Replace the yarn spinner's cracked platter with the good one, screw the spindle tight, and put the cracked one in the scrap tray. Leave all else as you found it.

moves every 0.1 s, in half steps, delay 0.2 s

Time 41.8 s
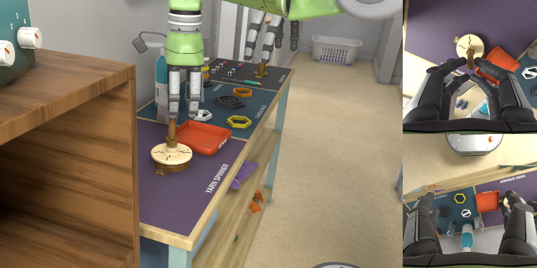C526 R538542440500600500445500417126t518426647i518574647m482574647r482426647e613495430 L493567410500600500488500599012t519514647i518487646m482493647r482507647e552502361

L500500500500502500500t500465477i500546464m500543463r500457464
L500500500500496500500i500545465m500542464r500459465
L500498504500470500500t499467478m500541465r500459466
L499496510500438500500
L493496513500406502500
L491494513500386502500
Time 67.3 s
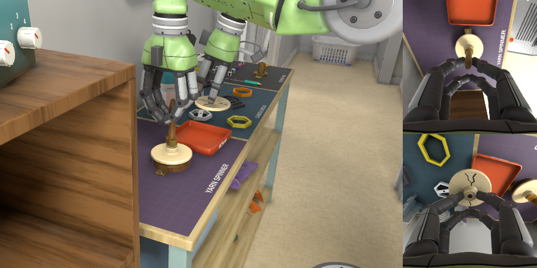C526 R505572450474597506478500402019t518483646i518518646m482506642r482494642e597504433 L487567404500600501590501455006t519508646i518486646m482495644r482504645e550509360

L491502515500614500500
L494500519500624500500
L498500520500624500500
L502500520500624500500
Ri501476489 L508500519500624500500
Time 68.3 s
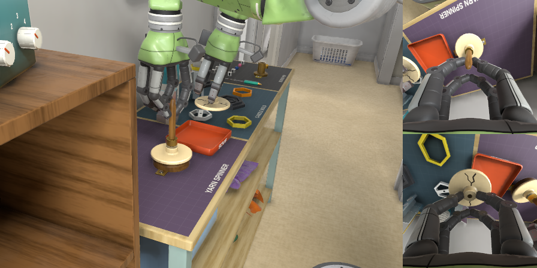C526 R505572450475597506478500402019t519483646i518518646m482506642r482494642e597504433 L485567413500600500424500436006t519508646i518486646m482495644r482504645e546505365

Ri501476489 L524500500500624500500
Ri501476489 L523500494500624502500
Ri501476489 L521500490500624502500
Ri501476489 L519500486500624500500
Ri501476489 L514500483500624500500
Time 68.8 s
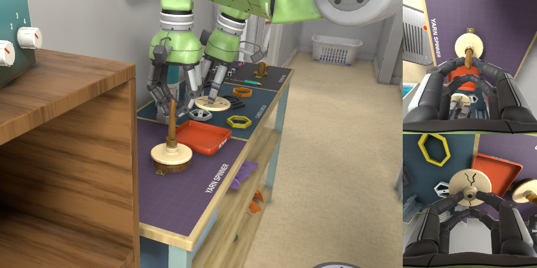C526 R505572450475597506478500402019t519483646i518518646m482506642r482494642e597504433 L490567414500600501409500541006t519508646i518486646m482495644r482504645e549505364

Ri501476489 L510500479500624502500
Ri502476489 L506500477500624502500
Ri502476489 L502500478500624502500
Ri502476489 L496500478500624502500
Ri502476489 L492500481500624500500
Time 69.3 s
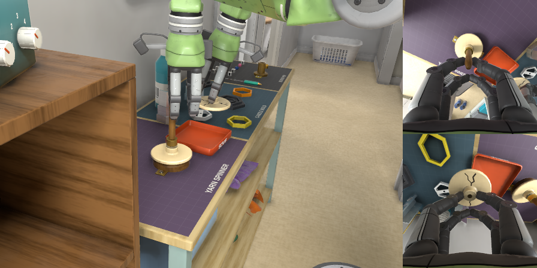C526 R506572450474597506478500402019t519483646i518518646m482506642r482494642e597504433 L493567411500600501486499599006t519508646i518486646m482495644r482504645e553504360

Ri502476489 L488500483500620500500
Ri502476489 L487500487500606502500
Ri502476489 L489500491500586502500
Ri502476489 L494500497500552500500
Ri502476489 L498500498500520500500
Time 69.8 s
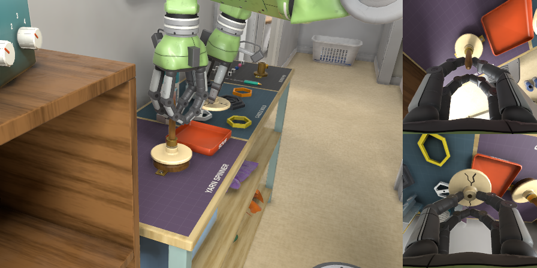C526 R505572450474597506478500402019t519483646i518518646m482506642r482494642e597504433 L492567405500600500587499550006t519508646i518486646m482495644r482504645e553503359

Ri502476489
Ri502476489
Ri502476489 Lt500474485i500539475m500533477r500467477
Ri502476489 L498500502t500491496i500515494m500513494r500487494
Ri502476489 L496498502500498500500t500501500i500500501m500500501r500500501
Ri502476489 Lt500501500i500499500m500499500r500501500
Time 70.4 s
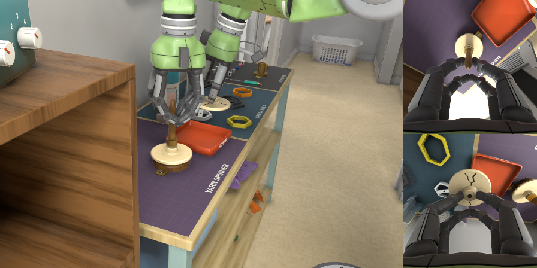C526 R505572450474597506478500402019t519483646i518518646m482506642r482494642e597504433 L491567405500600500596500529006t519508646i518486646m482495645r482505645e552502359

Ri502476489 L500500502500494500500t500500499i500498500m500499499r500501499
Ri502476489 L504500504500466500500t500500499i500498499m500499499r500501499
Rt500516493i502476489 L509500505500434500500t500504499i500494500m500494500r500507500
Ri502476489 L513502509500406500500t500507499i500494500m500491501r500509501
Ri502476490 L513502513500388500500t500507499i500497500r500509501
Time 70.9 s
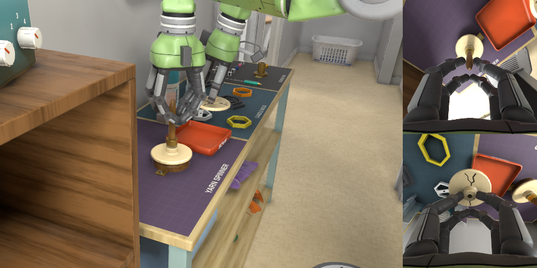C526 R505572450474597506478500402019t519483646i518518646m482506642r482494642e597504433 L491567405500600500589500545013t518513647i518484646m482492645r482508645e552502359

Ri502476490 L512502515500378500500t500503500i500501500m500494501
Ri502476489 L508500515500378500500i500503500
Ri502476489 L504500518500378500500t500499501i500502500
Ri502476489 L500502518500376500500r500501500
Ri502476489 L496502517500376500500
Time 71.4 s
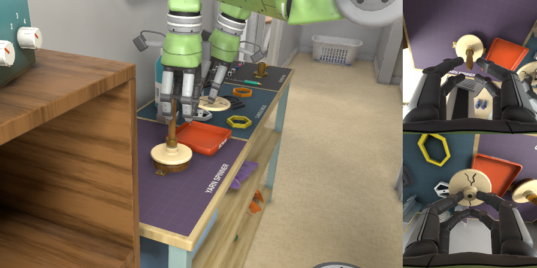C526 R505572450474597506478500402019t519483646i518518646m482506642r482494642e597504433 L493567409500600500518500598023t518519646i518481647m482483646r482517646e553504360

Ri502476489 L493502515500378500500
Ri502476489 L489500513500378500500
Ri502476489 L485500510500378500500
Ri502476489 L484500504500376500500
Ri502476489 L484502502500376500500
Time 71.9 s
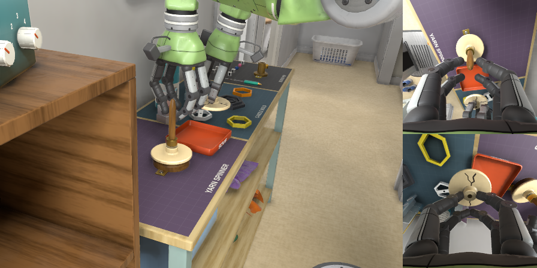C526 R505572450474597506478500402019t519483646i518518646m482506642r482494642e597504433 L491567413500600500419500559021t518518647i518482647m482483646r482518646e550505363

Ri502476489 L484502498500378500500
Ri502476489 L483500494500378500500
Ri502476489 L485500489500378500500
Ri502476489 L487500487500378500500
Ri502476489 L492502485500378500500
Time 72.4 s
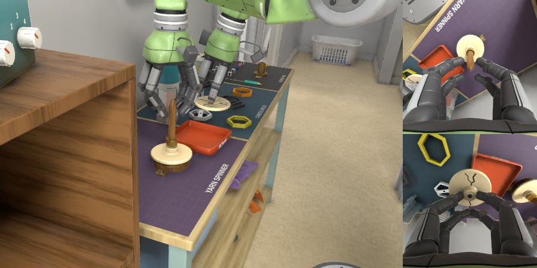C526 R505572450474597506478500402019t519483646i518518646m482506642r482494642e597504433 L486567413500600500418500443021t518518647i518482647m482483646r482518646e547505365

Ri502476489 L496502482500376500500
Ri502476489 L498500480500376500500
Ri502476489 L502500480500378500500t500497500i500503500m500502500r500498500
Ri502476489 L508502483500378500500t500494500i500505500m500505500r500496500
Ri502476489 L511502485500380500500i500505500r500496500
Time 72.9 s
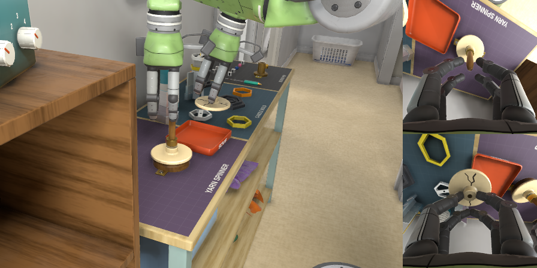C526 R505572450474597506478500402019t519483646i518518646m482506642r482494642e597504433 L484567409500600500516500401021t518518647i518482647m482483646r482518646e546506363

Ri502476489 L511502487500394500500t500494500i500505500m500505500r500495500
Ri502476489 L511500491500416500500t500497500i500505500m500505500r500495500
Ri502476489 L510502495500450500500t500499499i500501500m500505500r500495500
Ri502476489 L504502498500482500500m500505500r500495500
Ri503476489 L502502500500496500500m500505500r500495500
